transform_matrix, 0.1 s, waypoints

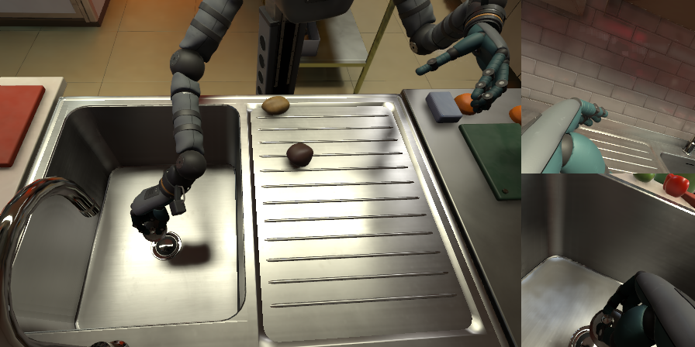R 412 -571 687, 28 -15 -95, -33 -94 5, 4, tips 15 34 123, 16 62 124, 6 45 63, -10 43 56, -22 41 51. L 503 16 1059, 16 -88 -45, -96 -3 -29, 96, tips 15 12 123, 21 -106 124, 4 -106 125, -13 -107 122, -28 -104 102. Camera 760 -466 1410, -48 24 -85, 38 92 5
right matrix: 0.902 -0.329 0.278 0.412 -0.299 -0.943 -0.148 -0.571 0.311 0.050 -0.949 0.687; gripper: 0.004; thumb: 0.015 0.034 0.123; index: 0.016 0.062 0.124; middle: 0.006 0.045 0.063; ring: -0.010 0.043 0.056; little: -0.022 0.041 0.051
left matrix: -0.241 -0.958 0.157 0.503 -0.472 -0.025 -0.881 0.016 0.848 -0.286 -0.446 1.059; gripper: 0.096; thumb: 0.015 0.012 0.123; index: 0.021 -0.106 0.124; middle: 0.004 -0.106 0.125; ring: -0.013 -0.107 0.122; little: -0.028 -0.104 0.102

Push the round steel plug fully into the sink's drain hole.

right matrix: 0.902 -0.330 0.278 0.413 -0.299 -0.943 -0.148 -0.571 0.311 0.050 -0.949 0.688; gripper: 0.000; thumb: 0.016 0.046 0.119; index: 0.017 0.051 0.121; little: -0.021 0.041 0.052
left matrix: -0.241 -0.958 0.157 0.503 -0.471 -0.025 -0.882 0.016 0.848 -0.287 -0.445 1.059
